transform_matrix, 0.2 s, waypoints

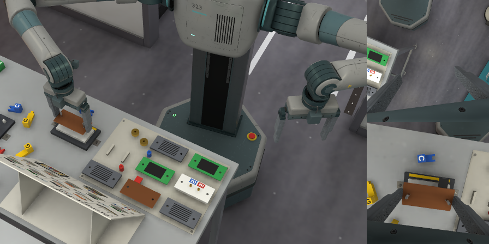R 513 -364 927, 0 0 -100, 17 99 0, 120. L 449 360 1092, 0 0 -100, -39 92 0, 128. Base. Camera 1326 264 2279, -56 -17 -81, -31 95 2
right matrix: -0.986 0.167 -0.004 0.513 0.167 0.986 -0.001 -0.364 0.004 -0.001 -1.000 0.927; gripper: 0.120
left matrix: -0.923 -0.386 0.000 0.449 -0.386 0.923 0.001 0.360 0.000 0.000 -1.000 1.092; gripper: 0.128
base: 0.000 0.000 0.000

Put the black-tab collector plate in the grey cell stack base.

right matrix: -0.986 0.167 -0.002 0.513 0.167 0.986 0.000 -0.364 0.002 0.000 -1.000 0.920; gripper: 0.115
left matrix: -0.923 -0.386 0.000 0.449 -0.386 0.923 -0.001 0.360 0.000 -0.001 -1.000 1.092
